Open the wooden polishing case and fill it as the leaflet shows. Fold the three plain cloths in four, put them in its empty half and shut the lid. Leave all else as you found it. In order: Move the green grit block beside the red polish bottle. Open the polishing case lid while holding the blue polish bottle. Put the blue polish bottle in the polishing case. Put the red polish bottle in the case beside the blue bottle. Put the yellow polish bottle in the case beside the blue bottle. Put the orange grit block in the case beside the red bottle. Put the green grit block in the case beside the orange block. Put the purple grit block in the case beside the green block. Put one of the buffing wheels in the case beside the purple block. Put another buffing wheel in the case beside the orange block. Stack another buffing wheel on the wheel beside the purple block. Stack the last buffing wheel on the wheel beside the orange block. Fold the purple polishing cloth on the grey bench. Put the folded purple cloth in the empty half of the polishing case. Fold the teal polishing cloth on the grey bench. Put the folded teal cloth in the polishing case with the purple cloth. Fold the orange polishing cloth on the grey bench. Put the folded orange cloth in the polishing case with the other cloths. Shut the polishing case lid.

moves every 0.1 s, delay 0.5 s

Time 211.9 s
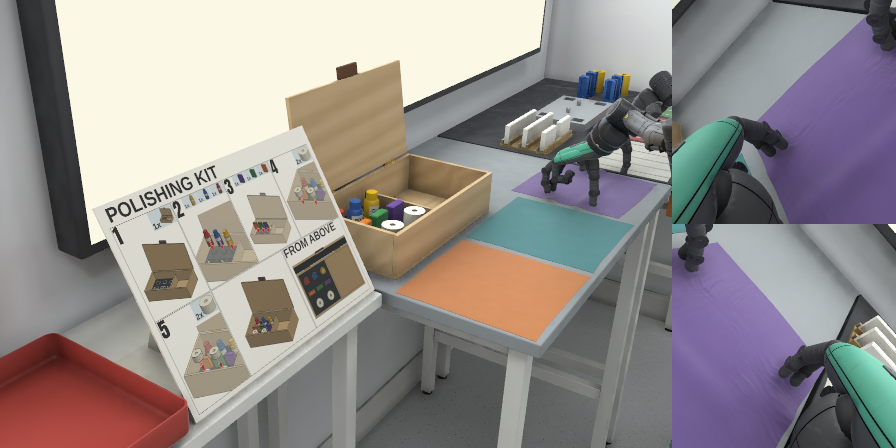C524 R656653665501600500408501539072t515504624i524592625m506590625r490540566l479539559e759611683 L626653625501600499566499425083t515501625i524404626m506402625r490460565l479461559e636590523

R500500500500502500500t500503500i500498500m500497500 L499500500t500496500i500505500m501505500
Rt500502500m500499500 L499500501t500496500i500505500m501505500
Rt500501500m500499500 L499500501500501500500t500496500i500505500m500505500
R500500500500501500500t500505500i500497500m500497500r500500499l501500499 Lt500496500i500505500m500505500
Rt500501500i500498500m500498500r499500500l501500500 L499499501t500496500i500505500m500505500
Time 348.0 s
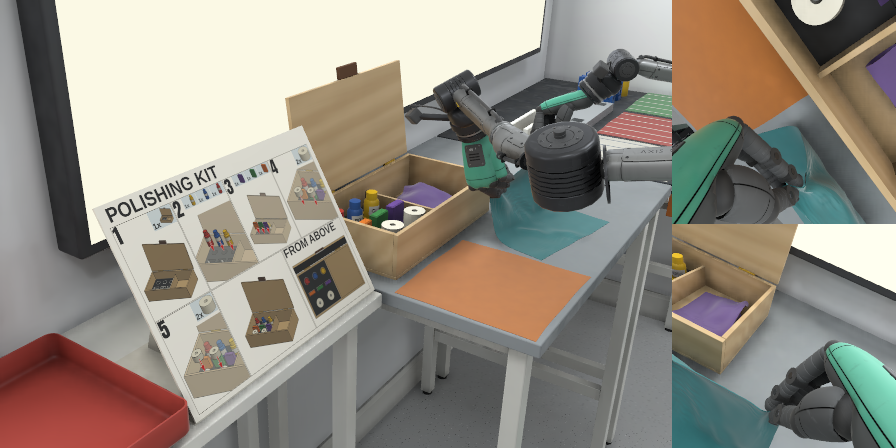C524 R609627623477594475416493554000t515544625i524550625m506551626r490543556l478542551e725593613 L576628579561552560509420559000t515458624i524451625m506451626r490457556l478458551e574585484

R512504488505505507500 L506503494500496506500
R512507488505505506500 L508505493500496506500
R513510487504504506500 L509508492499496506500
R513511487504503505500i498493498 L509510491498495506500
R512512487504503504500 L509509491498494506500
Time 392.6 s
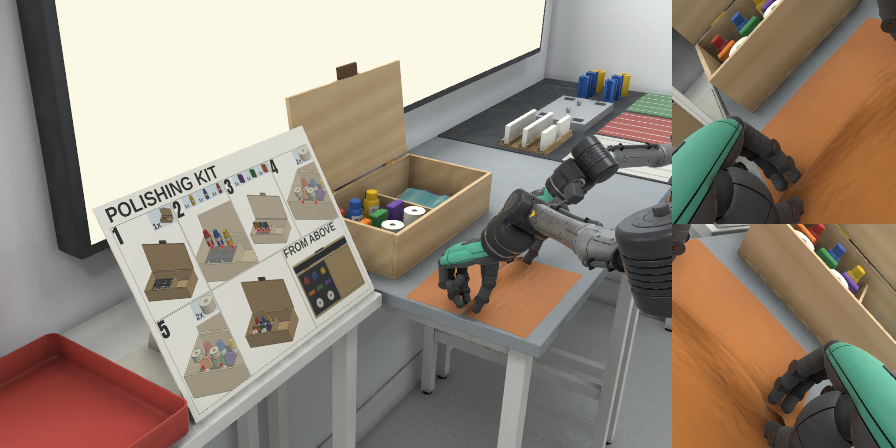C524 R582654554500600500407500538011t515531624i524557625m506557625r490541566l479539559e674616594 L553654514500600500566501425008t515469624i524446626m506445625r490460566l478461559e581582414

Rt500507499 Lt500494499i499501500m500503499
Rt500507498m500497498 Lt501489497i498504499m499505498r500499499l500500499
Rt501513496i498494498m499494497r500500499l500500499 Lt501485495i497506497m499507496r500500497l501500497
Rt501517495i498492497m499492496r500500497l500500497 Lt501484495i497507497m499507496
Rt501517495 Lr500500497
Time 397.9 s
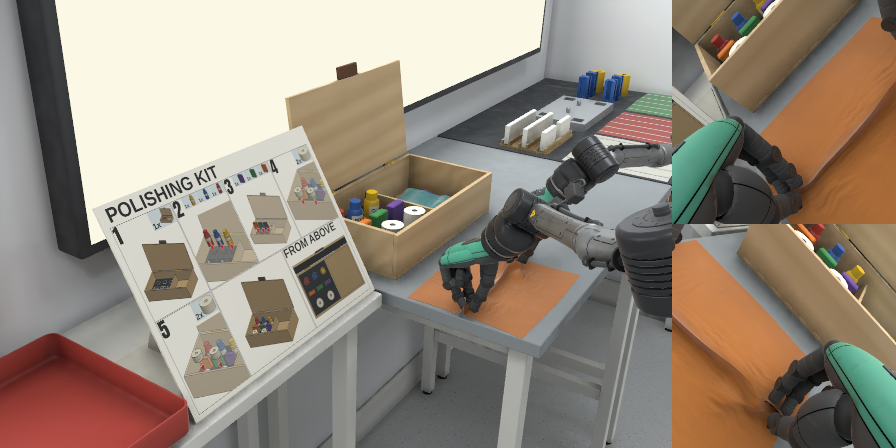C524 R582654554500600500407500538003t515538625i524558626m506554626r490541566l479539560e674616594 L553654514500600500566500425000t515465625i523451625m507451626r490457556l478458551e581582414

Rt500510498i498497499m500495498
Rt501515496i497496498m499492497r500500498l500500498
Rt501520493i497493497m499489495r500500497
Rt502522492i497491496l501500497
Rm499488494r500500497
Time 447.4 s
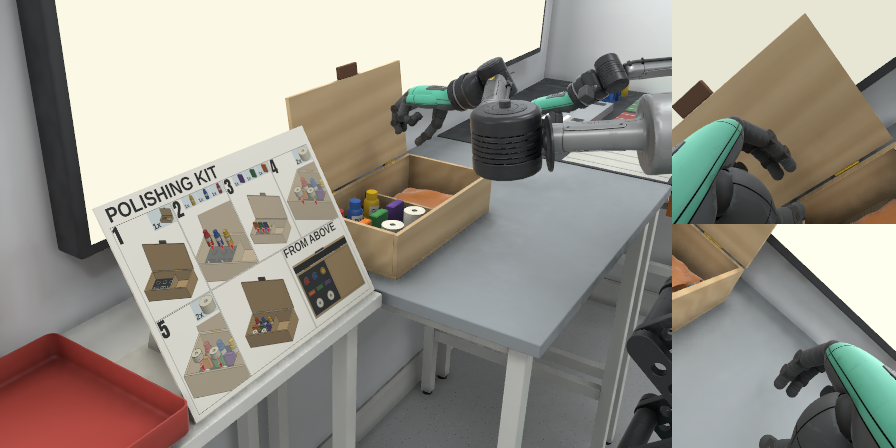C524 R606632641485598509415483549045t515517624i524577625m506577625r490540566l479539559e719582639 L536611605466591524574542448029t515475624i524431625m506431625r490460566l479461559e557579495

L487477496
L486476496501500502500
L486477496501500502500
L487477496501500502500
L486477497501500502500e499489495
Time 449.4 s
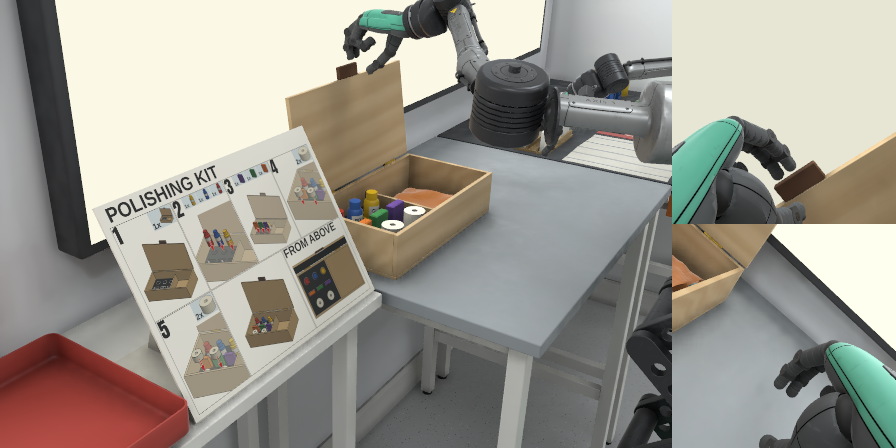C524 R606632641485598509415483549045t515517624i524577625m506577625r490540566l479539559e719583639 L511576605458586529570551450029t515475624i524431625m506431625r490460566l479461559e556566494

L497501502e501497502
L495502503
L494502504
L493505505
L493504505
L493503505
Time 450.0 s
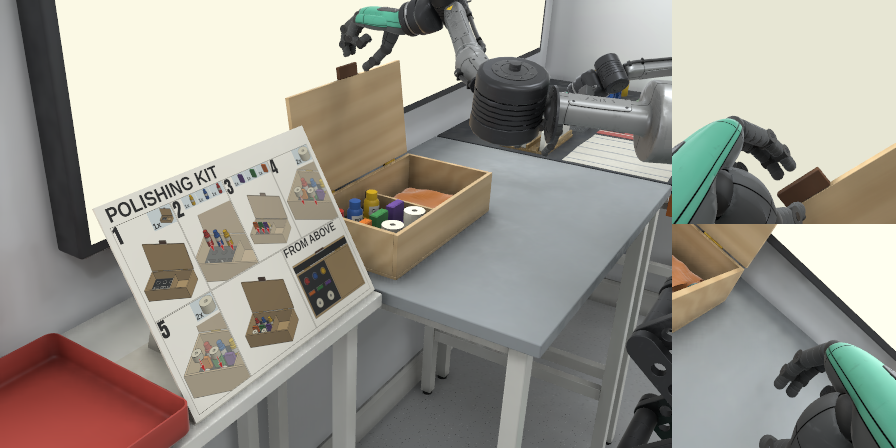C524 R606632641485598509415483549045t515517624i524577625m506577625r490540566l479539559e719582639 L510576606458586530570551450029t515475624i524431625m506431625r490460566l479461559e556565495

L493503504
L494503504
L495504503
L498505502
L500507500
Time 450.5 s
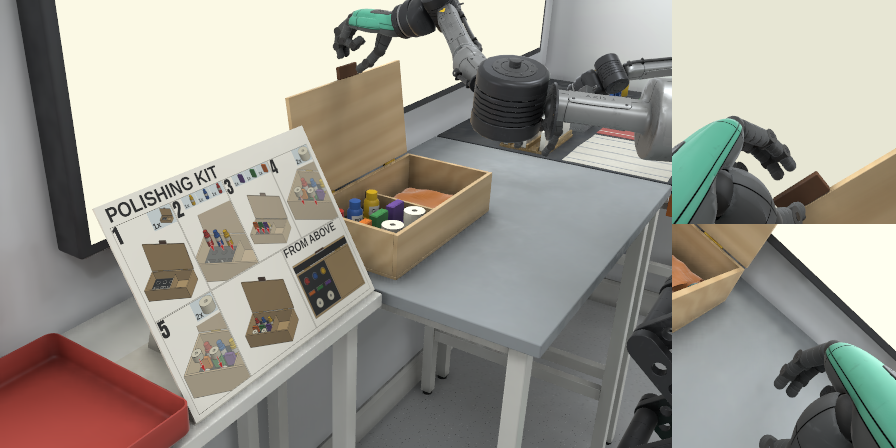C524 R606632641485598509415483549045t515517624i524577625m506577625r490540566l479539559e719582639 L506578608458586530570551450029t515475624i524431625m506431625r490460566l479461559e557565498

L501508499
L501508499
L501507499
L501507499
L501506499
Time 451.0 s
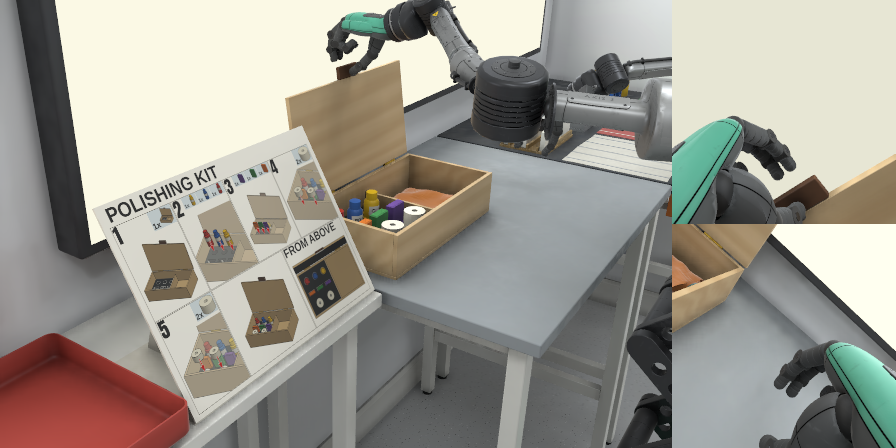C524 R606632641485598509415483549045t515517624i524577625m506577625r490540566l479539559e719582639 L504580610458586530570551450029t515475624i524431625m506431625r490460566l479461559e557567499

L501505499
L501502500
hold
hold
hold
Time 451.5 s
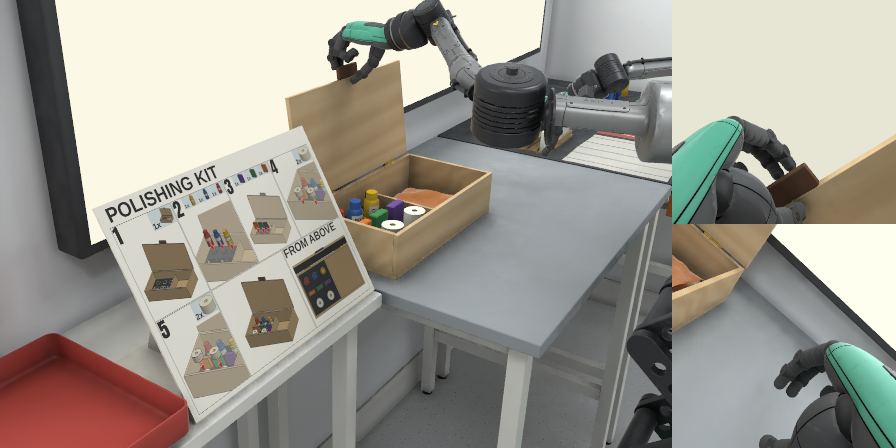C524 R606632641485598509415483549045t515517624i524577625m506577625r490540566l479539559e719582639 L505584609458586530570551450029t515475624i524431625m506431625r490460566l479461559e557568499

L501500499t501498500m500501500
L502500498t501494499i500502500m500503499r500500499l500500499
L504500497t500499500i500499500m500501500r500499500l500500501
L506499496t500494499i500503500m500503499r500500499l501500500
L507498495500500501500t500502500i500502500m500501500r500500501l500500501
L508498494t500498500i500502500r499500500e498497492
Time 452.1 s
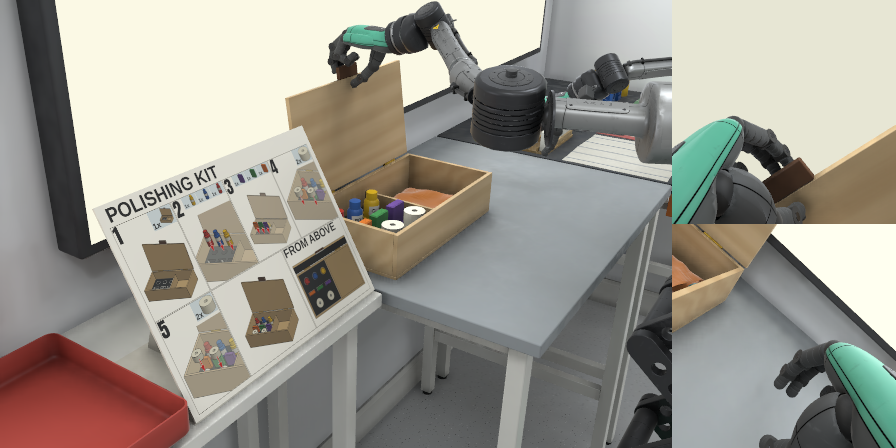C524 R606632641485598509415483549045t515517624i524577625m506577625r490540566l479539559e719582639 L505585609458586530570551450029t515475624i524431625m506431625r490460566l479461559e557569498

L508498494t500495499i500503499m500503499r500499498l500500498
L508498494501500500500t500502500i500499500m500499500r500500501l501500500
L508498494t500502500i500501500m500500501r500500501
L509499494t500504501m500499501l500500501
L509499494500500501500
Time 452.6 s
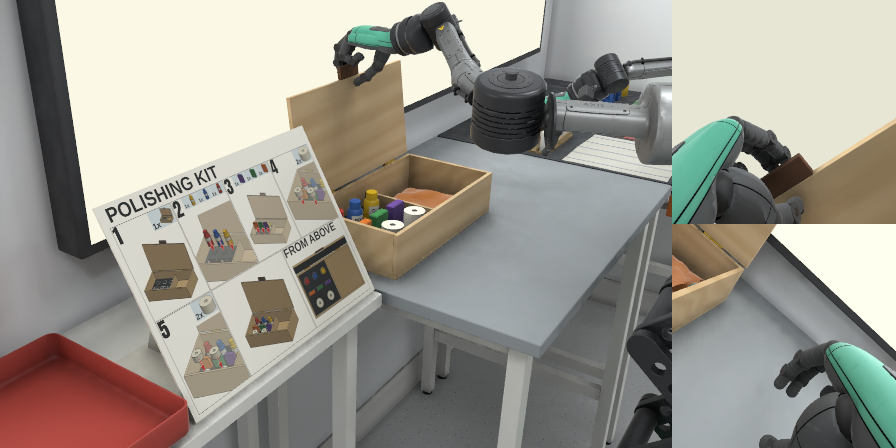C524 R606632641485598508415483549045t515517624i524577625m506577625r490540566l479539559e719582639 L508584607457585530570552450023t515471624i524433625m506434625r490460566l478461560e556569496

L509499494501500502500t500501500i500499500
L510499493i500501500
L510499493501500501500m500501500
L510499492501500501500i500501500
L511499492501500502500
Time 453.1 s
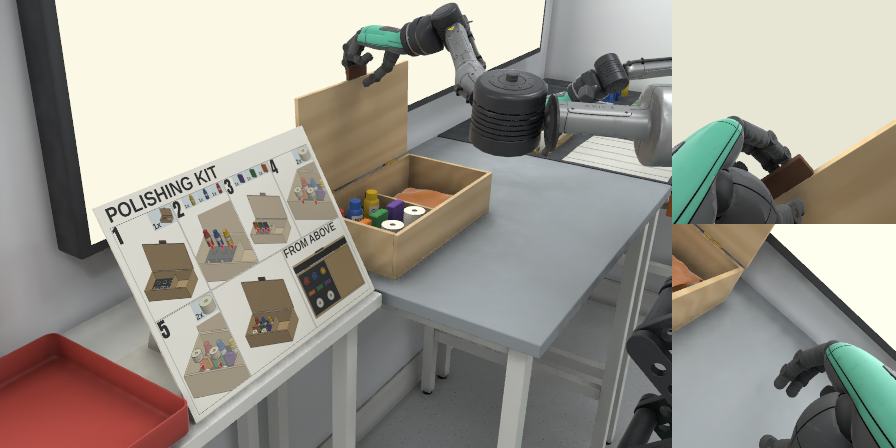C524 R606632641485598509415483549045t515517624i524577625m506577625r490540566l479539559e719582639 L512584604457585531569553451023t515472624i524434625m506434626r490460566l479461559e555569492

L512499492502500502500
L513500492502500502500e500500490
L513502491501500502500e500500490
L514503490501500503500e500501489
L515505490501500503500e499504489
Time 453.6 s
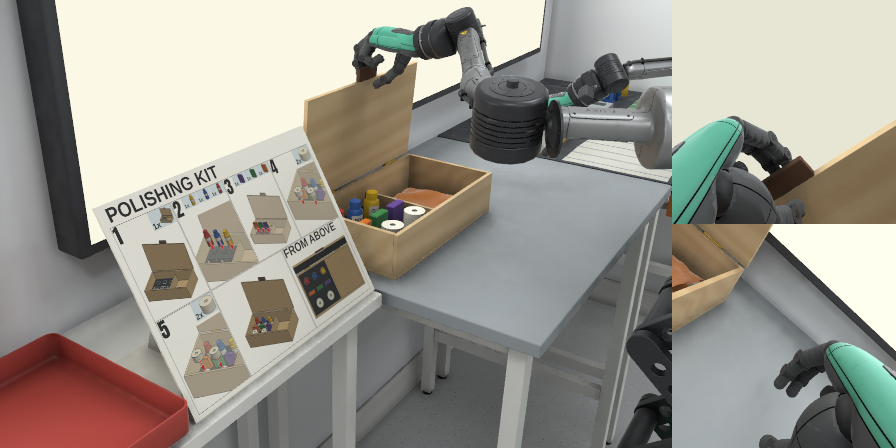C524 R606632641485598509415483549045t515517624i524577625m506577625r490540566l479539559e719582639 L517583600454583532568556452023t515473624i524434625m506434626r490460566l478461559e555570488

L515504490502500502500e500503490
L515504490502500502500
L515503489502500503500
L516506489501500503500t500499500
L515507489502500502500i500499500m500499499
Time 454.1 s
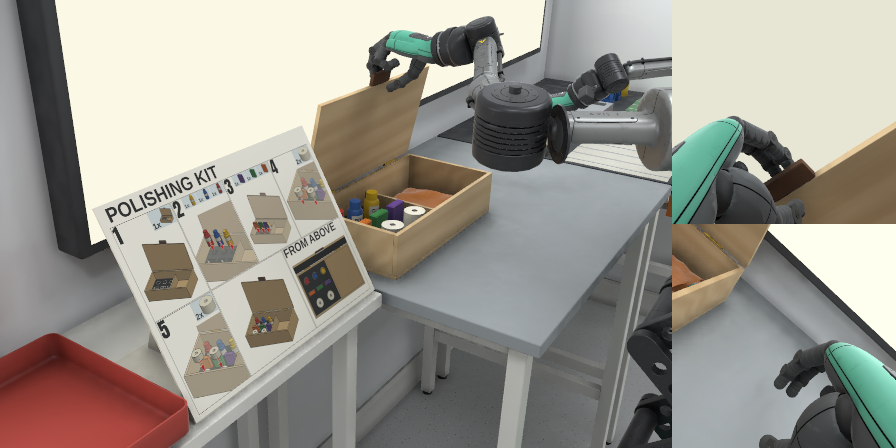C524 R606632641485598508415483549045t515517624i524577625m506577625r490540566l479539559e719582639 L524584595450579535565561454023t515473624i524434625m506434626r490460566l478461559e555571482

L515508490502500502500t500500501m500499500
L515509490502500502500
L514511490501500502500
L514511490501500502500i500499500m500499500
L513512491501500503500e501504494
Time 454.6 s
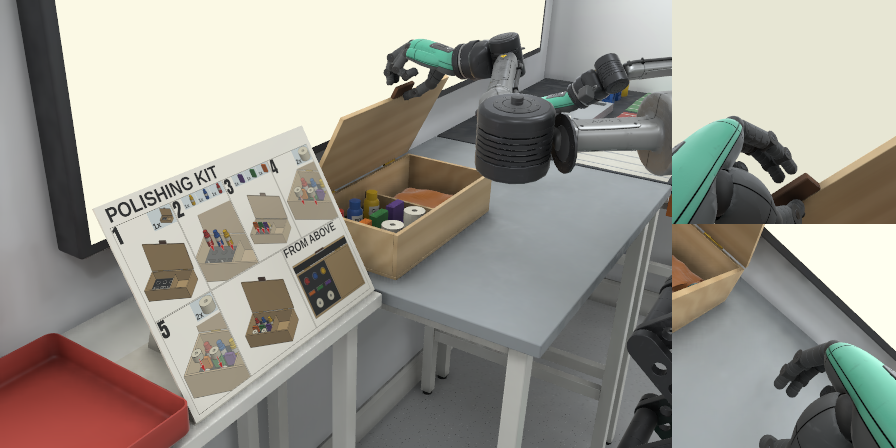C524 R606632641485598508415483549045t515517624i524577625m506577625r490540566l479539559e719582639 L532587590447576538562565456024t515473624i524434625m506434625r490460566l478461559e555573477

L513513491501500503500t500500499i500499500e501504494
L513513492501500502500m500499500e501505495
L512514492502500502500t501501499i500499500m500499500
L511514492
L511515492501500502500t501501500i500499500m500499500
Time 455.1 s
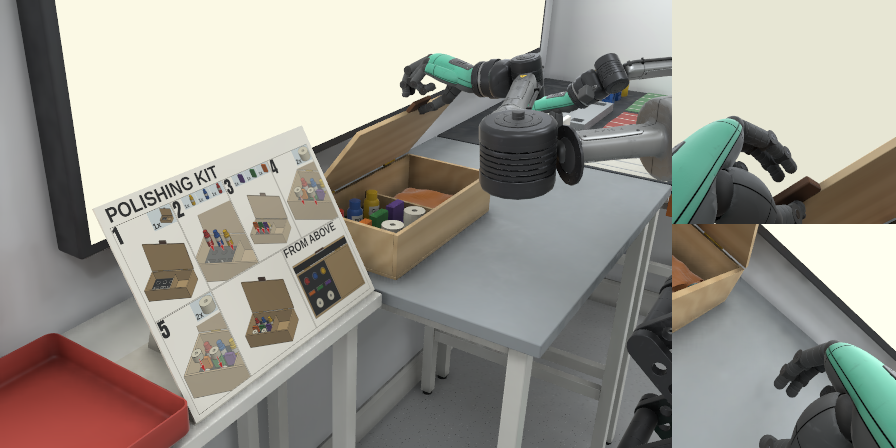C524 R606632641485598509415483549045t515517624i524577625m506577625r490540566l479539559e719582639 L538592586444573540560568458026t515474625i524433625m506433625r490460566l478461559e556577473

L511515493501500502500i500499500
L510516493i500498500m500498500
L509516494501500501500t500499500i500499500m500499500
L509516494501500501500t500499500i500499500m500498500
L508517495501500502500i500499500m500499500e501506499
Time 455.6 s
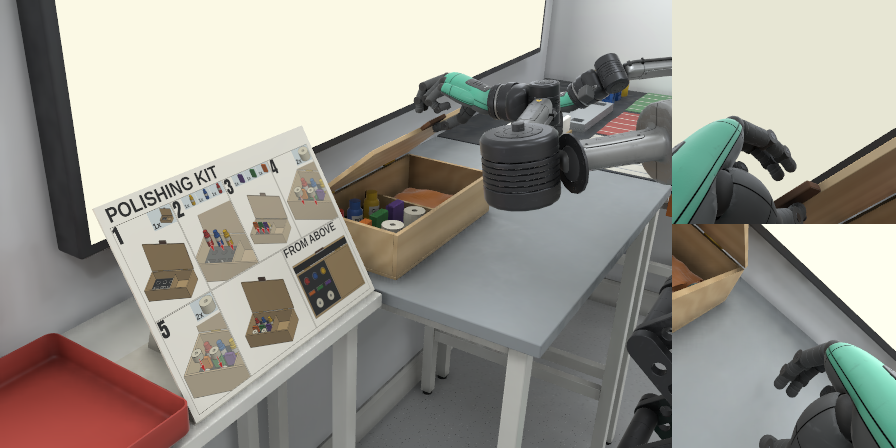C524 R606632641485598509415483549045t515517624i524577625m506577625r490540566l479539559e719582639 L544599581441569542557572460030t515477624i524432625m506431625r490460566l478461559e556580470

L506516495t500499500
L506516496501500501500i500499500
L506516496501500501500t500499500i500499500m500499500
L505515496
L505515497t500499499i500499500
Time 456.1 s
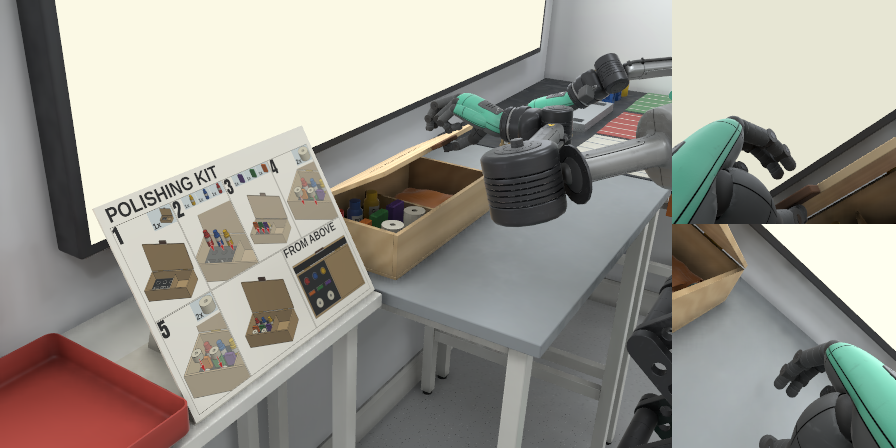C524 R606632641485598509415483549045t515517624i524577625m506577625r490540566l479539559e719582639 L549608578439567543555574461033t515478625i524430625m506429626r490460566l478461559e557585469

L504514497
L503514498500500501500
L502512498
L503512498e501503502
L502509498
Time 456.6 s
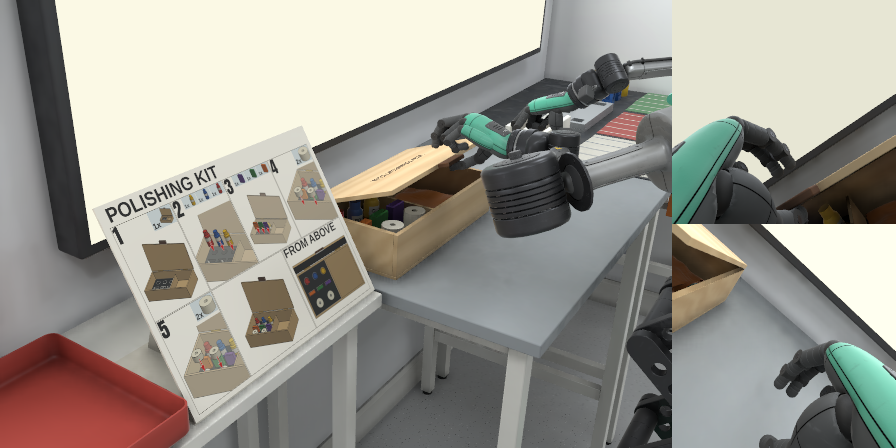C524 R606632641485598509415483549045t515517624i524577625m506577625r490540566l479539559e719582639 L551615576439566544554575462035t515479624i524428625m506428626r490460566l478461559e558589468

L501505499
hold
Lt500498500
hold
Lt500498501
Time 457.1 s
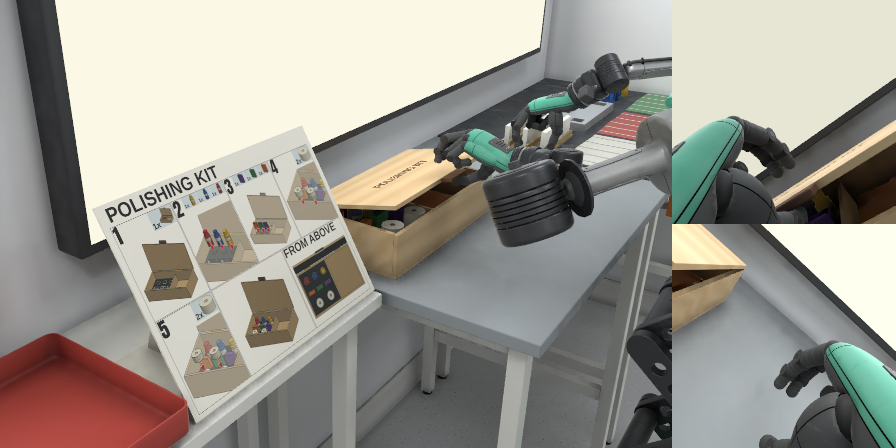C524 R606632641485598509415483549045t515517624i524577625m506577625r490540566l479539559e719582639 L552621576438565544553576462036t515479624i524428625m506428626r490460566l478461559e559591469

hold
L500501500
L501502500
L501505500i500499500m500499500
L501507499501500500500t500499499
L502509499
L502509499
L502508499500500501500
L501507499
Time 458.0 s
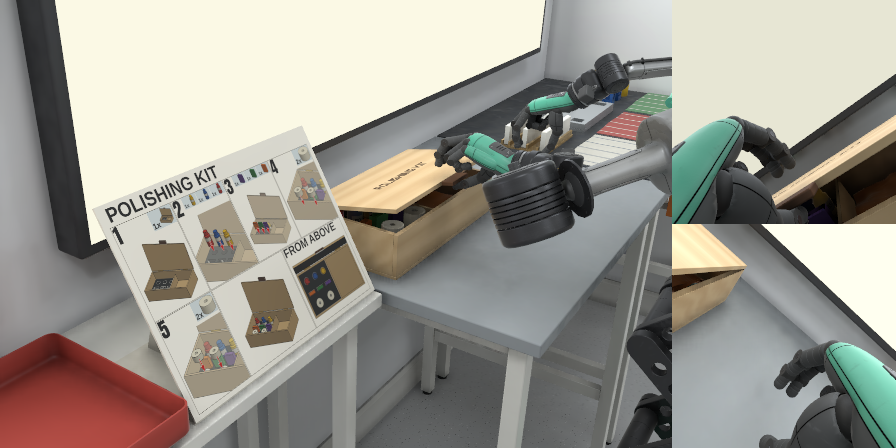C524 R606632641485598509415483549045t515517624i524577625m506577625r490540566l479539559e719582639 L553622575438565544553576462035t515479625i524428625m506428626r490460566l478461559e559592469

L501507499t500499500
L501506499
L501505499
L500505500
L500505500t500499500
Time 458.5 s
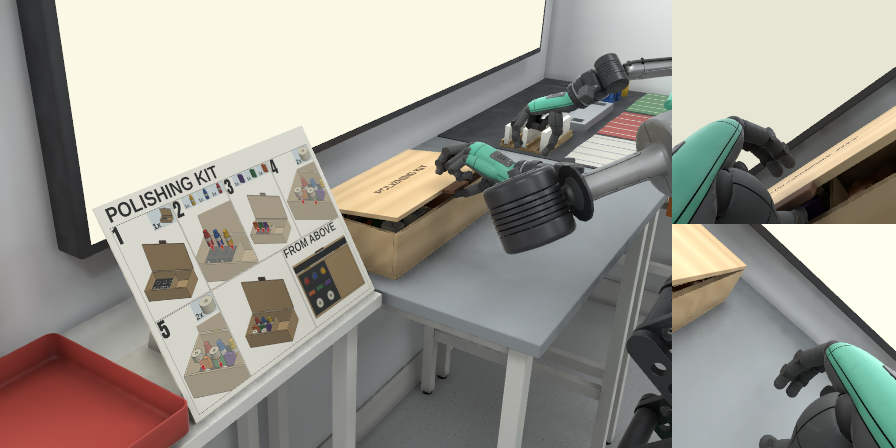C524 R606632641485598509415483549045t515517624i524577625m506577625r490540566l479539559e719582639 L553626575437564544552577463037t515479624i524427625m506427626r490460566l478461559e560594469

L500505500
L500505499t500499500m500499500e499499502
L500505500t500499500
L500505500
L501504500t500499500
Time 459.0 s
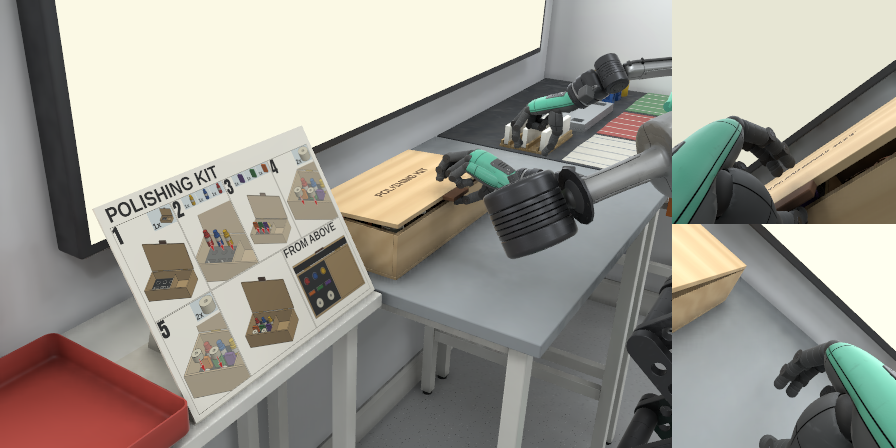C524 R606632641485598509415483549045t515517624i524577625m506577625r490540566l479539559e719582639 L553629575437564544552577463037t515479624i524427625m506427626r490460566l478461559e561595469

L501504500
L500505500
L500505500t500501500
L500503499
L500502499
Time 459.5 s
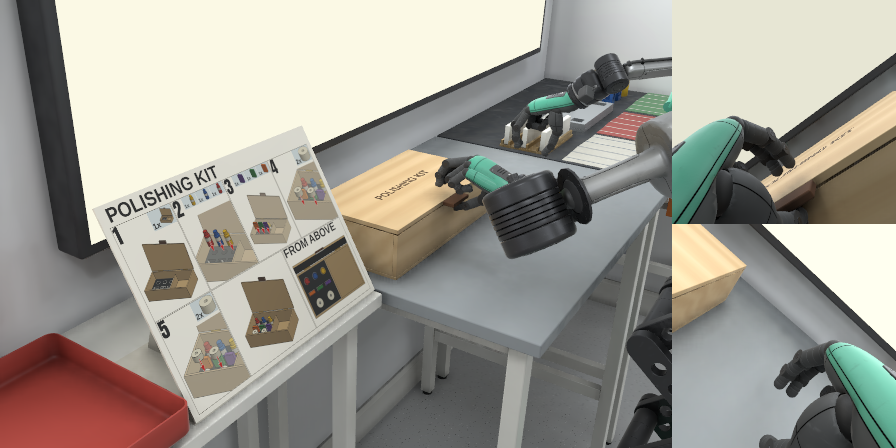C524 R606632641485598509415483549045t515517624i524577625m506577625r490540566l479539559e719582639 L553632575437564544552577463038t515480625i524427625m506427626r490460566l478461559e561596470

hold
L500500500
hold
hold
Rt500498500i500502500m500502500 L502500499i500499500
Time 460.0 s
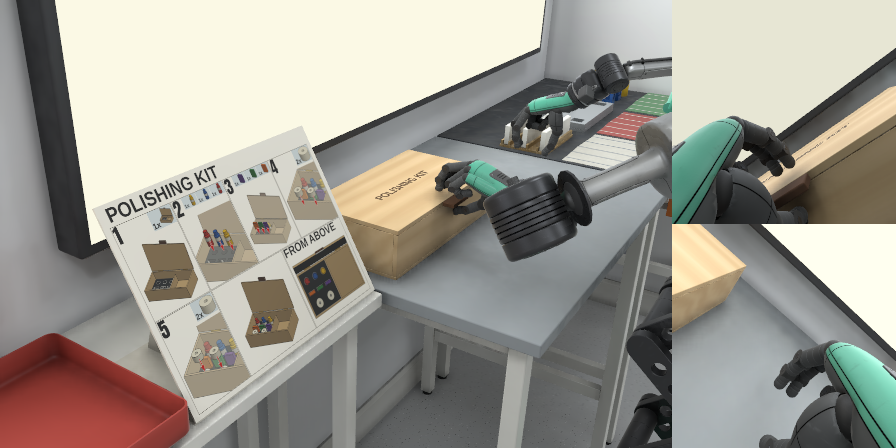C524 R606632641485598509415483549045t515517624i524577625m506577625r490540566l479539559e719582639 L553634575437564544552577463038t515480625i524427625m506427626r490460566l478461559e561597470

R501499499t500497500i500503500 L504500497m500499500
R501498499t500495500i500505500m500504500 L507500495i500499500
R501498499t501498500i500502500m500502500 L508499494t500501500i500499500
R501498499t501495500i500505500m500505500 L509499494i500499500
R501498499t500498500i500502500m500502500 L509500494t500502500i500498500m500498500
R502498499t500493500i500506500m500507500 L510500494500500499500
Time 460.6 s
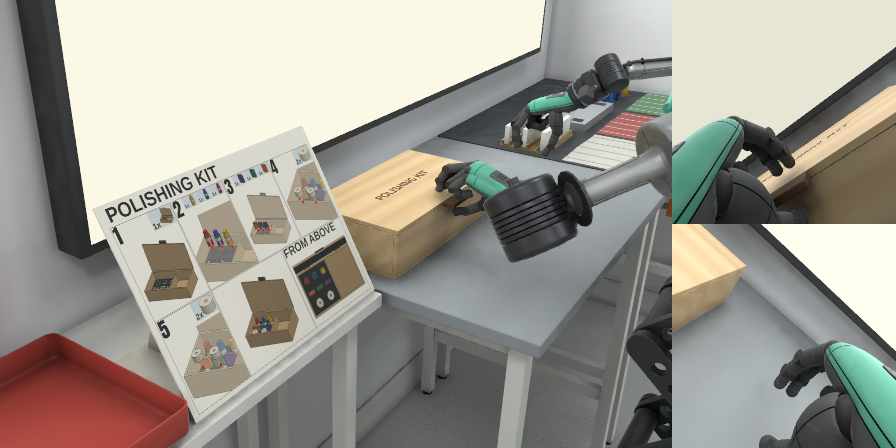C524 R606632641485598509415483549049t514515624i524579625m506579625r490540566l479539559e719582639 L554634574437564544552577463039t515480625i524426625m506426626r490460566l478461559e561597470

Rt500498500i500501500m500502500 L510499494499500499500t500502500i500498500
R501498499t500493500i500506500m500507500 L510496494498500497500t500505500i500495500m500495500e499496499
R501498499t500498500i500502500m500501500 L510494495497500496500t500502500i500498500m500498500
R501498499t500493500i500507500m500507500 L510493496497500495500t500507500i500494500m500494500
R502499499t500498500i500502500m500502500 L510493496496500495500t500502500i500499500m500499500
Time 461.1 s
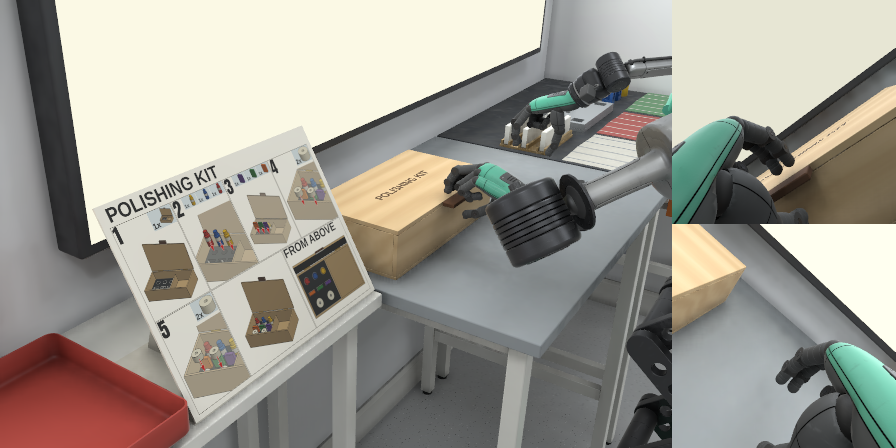C524 R607631640485598509415483549058t515510624i524584625m506583625r490540566l479539559e719582638 L558634571438564544553576463042t515481625i524425625m506424626r490460566l478461559e562598468

R502498499t500493500i500507500m500507500 L510492496496500494500t500507500i500493500m500494500
Rt500498500i500502500m500502500 L510492496496500494500t500501500i500499500m500499500
R501498499t500493500i500507500m500507500 L510492497496500495500t500507500i500493500m500493500
R501498499t500497500i500502500m500502500 L510493497496500495500t500502500i500499500m500498500
R501498499t500492500i500507500m500507500 L510494499497500495500t500507500i500493500m500493500
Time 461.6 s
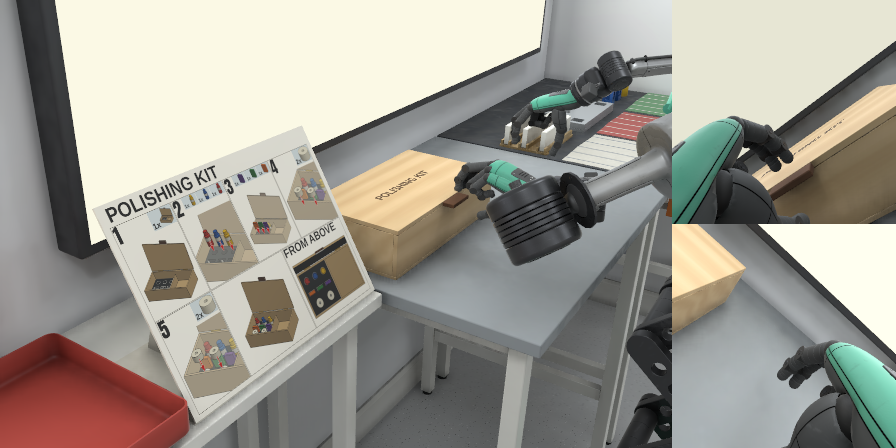C524 R607630640485598509415483549073t515503624i524591626m507591625r490540566l479539559e720581638 L564632568443571540558570458053t515487625i524419625m506419626r490460566l478461559e561596468

R501498499t500497500i500502500m500503500 L509495499497500495500t500502500i500498500m500498500
R502498499t500493499i500506499m500508500 L509495499496500495500t501507500i500493500m500493500
R502498499t500498500m500504500 L508495499496500495500t501503500i500497500m500497500
Rt500495499i500506499m500506500 L507495500497500496500t500508500i500492500m500492500
R500499499 L505496500498500497500t500511500i500489500m500489500
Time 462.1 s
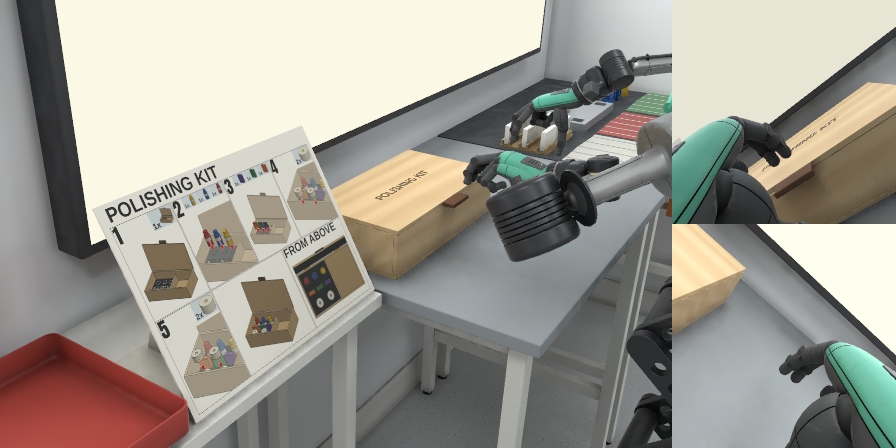C524 R608629639485598509415483549089t515494625i524599626m507598626r490540566l479539559e721580638 L569629567450579536564562454067t514494625i524412626m506412626r490460566l478461559e561595468

Lt500514498m500486499
Li499494499
Lt500505499i500496499
Li500497499
hold
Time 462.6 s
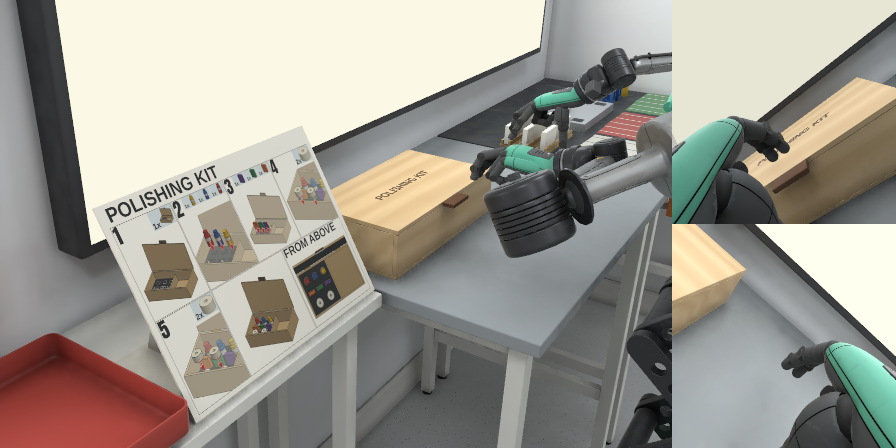C524 R608629639485598509415483549096t515489623i524605624m507605626r490540566l479539559e721580638 L573627567455584532568555451085t515503625i524403626m507403626r490460566l478461559e560595470

hold
hold
R500499499
hold
hold
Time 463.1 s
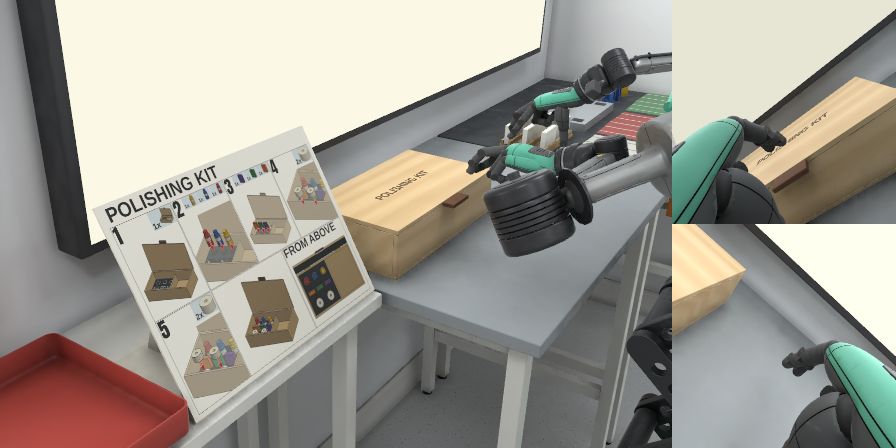C524 R608629639485598509415483549096t515488623i524606624m507606626r490540566l479539559e721580638 L573627567456584531568554451096t515513623i524395625m507394625r490460566l478461559e560595470

hold
B497500500
B485500500
B469500499
B454500499
B446500499
B445500499
B453500499
B467500500
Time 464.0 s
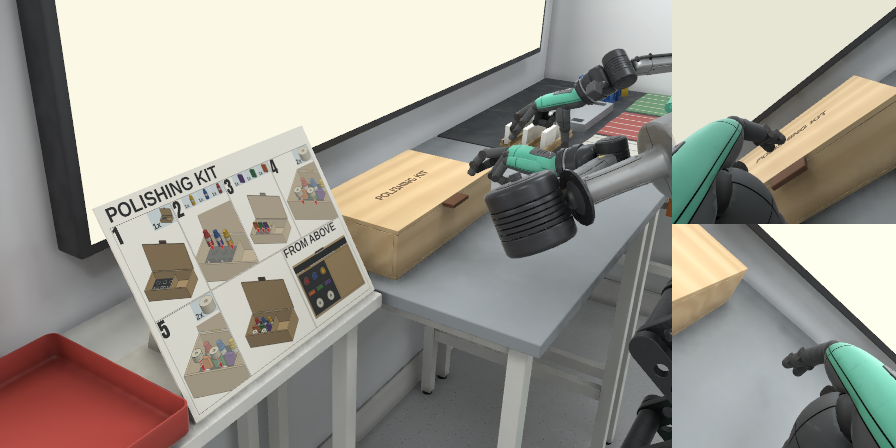C524 R611630637486599508414484549096t515488623i524606624m507606626r490540566l479539559e725580635 L576628565456584531569554451096t515512623i524394624m507394625r490460566l478461559e564595467

hold
hold
hold
hold
hold
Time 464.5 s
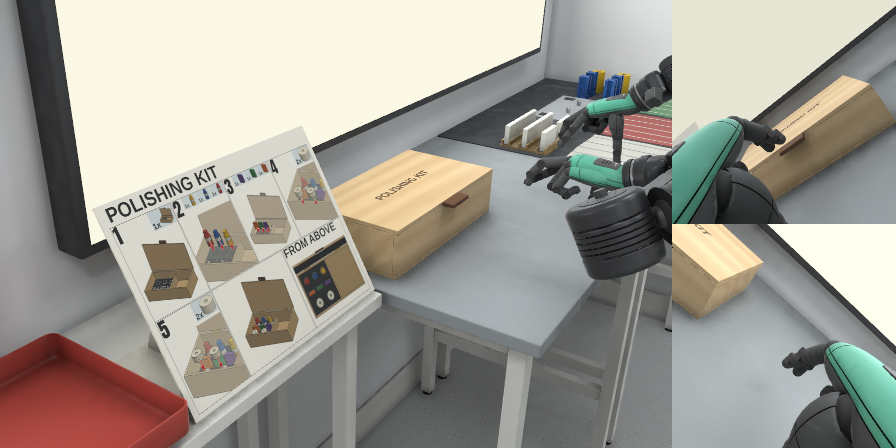C524 R634628621484598509415482549096t515488623i524606624m507606626r490540566l479539559e745580621 L598626549455584532568555451096t515512623i524394624m507394625r490460566l478461559e584595453

hold
hold
hold
hold
hold
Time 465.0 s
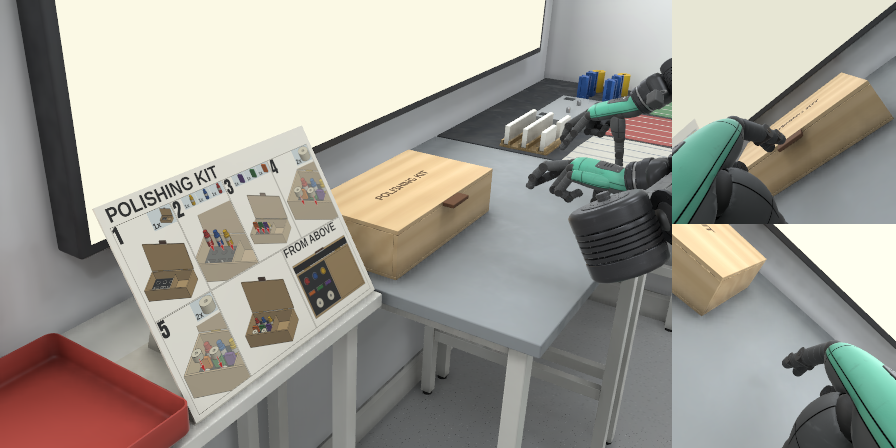C524 R633629622485598509415483549096t515488623i524606624m507606626r490540566l479539559e745580621 L597627550456584532568555451096t515512623i524394624m507394625r490460566l478461559e584595453

hold
hold
hold
hold
hold
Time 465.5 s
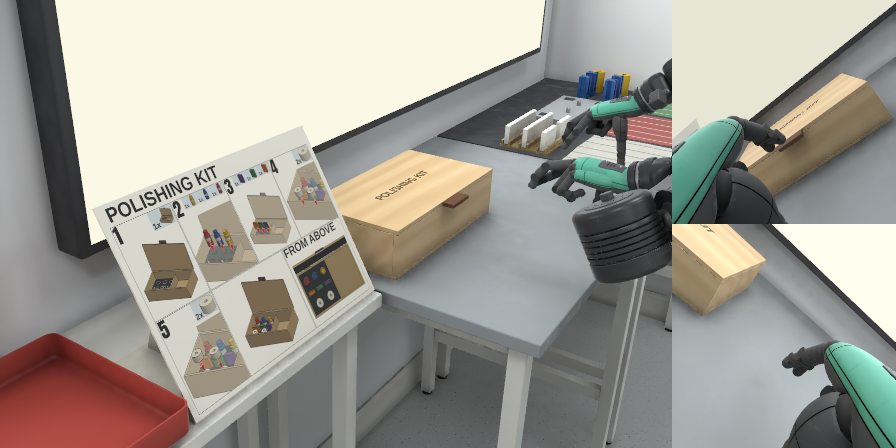C524 R633629622485598509415483549096t515488623i524606624m507606626r490540566l479539559e746580621 L597627550456584532568554451096t515512623i524394624m507394625r490460566l478461559e584595453

hold
hold
hold
hold
hold
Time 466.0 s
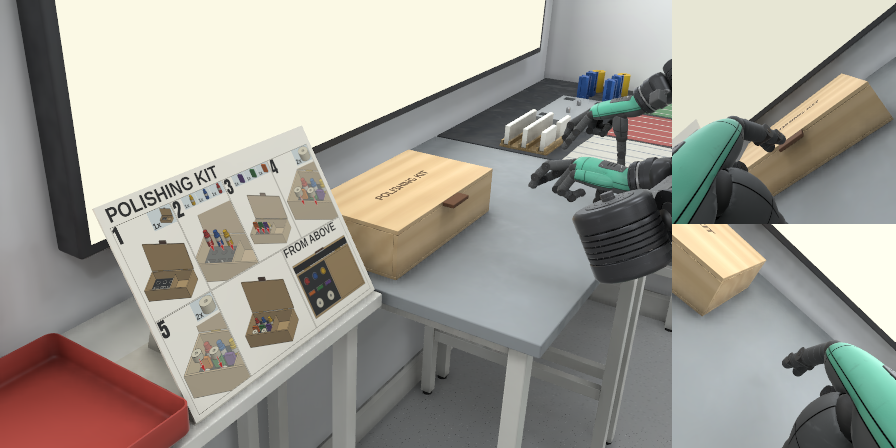C524 R633629622485598509415483549096t515488623i524606624m507606626r490540566l479539559e746580621 L597627550456584532568554451096t515512623i524394624m507394625r490460566l478461559e584595453

hold
hold
hold
hold
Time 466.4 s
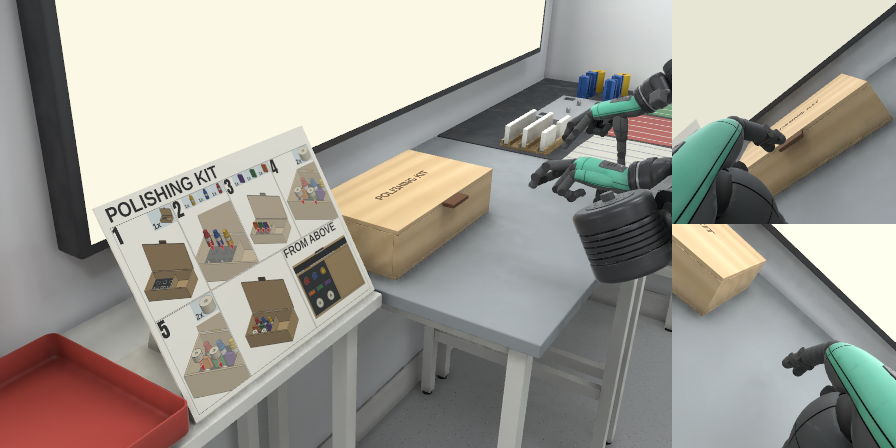C524 R633629622485598509415483549096t515488623i524606624m507606626r490540566l479539559e746580621 L597627550456584532568554451096t515512623i524394624m507394625r490460566l478461559e584595453

hold
hold
hold
hold
hold
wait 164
done
